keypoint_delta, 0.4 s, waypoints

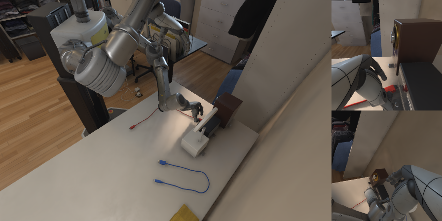R 41 342 654, 0 100 0, 99 0 -10, 104, tips 9 -10 133, 25 112 135, 7 113 135, -11 113 131. L 241 740 598, 47 84 -28, -51 0 -86, 18, tips 16 -27 122, 17 -75 123, 7 -47 80, -11 -44 72. Base. Camera 763, 3 75 66, 100 -4 0

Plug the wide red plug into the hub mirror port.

R500500499 L504510499495498488504498493t500500500i500500500m500500500r500500500
